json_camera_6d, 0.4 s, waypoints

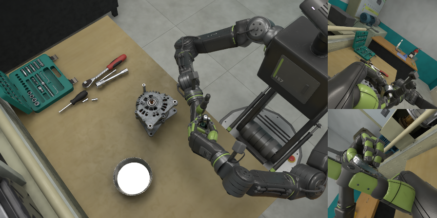R 179 81 1024, 79 56 -25, -61 74 -28, 22, tips 123 5 34, 20 43 65, 5 41 67, -10 40 64, -27 43 69. L 124 36 963, 16 -65 74, 98 16 -8, 7, tips 14 -35 124, 23 -58 126, 6 -57 125, -10 -43 56, -22 -42 51. Camera 1968, -1 -47 -88
{"right": {"position": [0.179, 0.081, 1.024], "rotation": [-0.026, -0.377, -0.926, -0.609, 0.741, -0.284], "gripper": 0.022, "thumb": [0.123, 0.005, 0.034], "index": [0.020, 0.043, 0.065], "middle": [0.005, 0.041, 0.067], "ring": [-0.010, 0.040, 0.064], "little": [-0.027, 0.043, 0.069]}, "left": {"position": [0.124, 0.036, 0.963], "rotation": [0.064, -0.745, -0.664, 0.984, 0.156, -0.081], "gripper": 0.007, "thumb": [0.014, -0.035, 0.124], "index": [0.023, -0.058, 0.126], "middle": [0.006, -0.057, 0.125], "ring": [-0.010, -0.043, 0.056], "little": [-0.022, -0.042, 0.051]}}

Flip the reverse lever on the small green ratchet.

{"right": {"position": [0.181, 0.082, 1.024], "rotation": [-0.024, -0.377, -0.926, -0.610, 0.739, -0.285], "gripper": 0.022, "thumb": [0.123, 0.004, 0.033], "index": [0.021, 0.042, 0.062], "middle": [0.006, 0.041, 0.060], "ring": [-0.011, 0.039, 0.057], "little": [-0.027, 0.043, 0.069]}, "left": {"position": [0.124, 0.036, 0.962], "rotation": [0.064, -0.745, -0.663, 0.984, 0.156, -0.081], "gripper": 0.000, "thumb": [0.015, -0.056, 0.116], "index": [0.022, -0.049, 0.122], "middle": [0.006, -0.046, 0.120], "ring": [-0.010, -0.043, 0.056], "little": [-0.021, -0.042, 0.051]}}
